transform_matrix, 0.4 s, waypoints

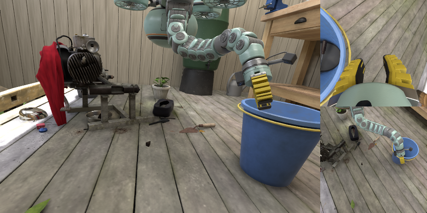R 739 180 308, 60 7 -80, 66 -60 44, 43. Camera 1155 -158 403, -95 12 -29, 9 99 9
matrix: 0.449 0.664 0.598 0.739 0.796 -0.601 0.069 0.180 0.405 0.445 -0.799 0.308; gripper: 0.043

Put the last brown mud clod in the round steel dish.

matrix: 0.244 0.878 0.412 0.688 0.968 -0.245 -0.053 0.094 0.054 0.412 -0.910 0.249; gripper: 0.042
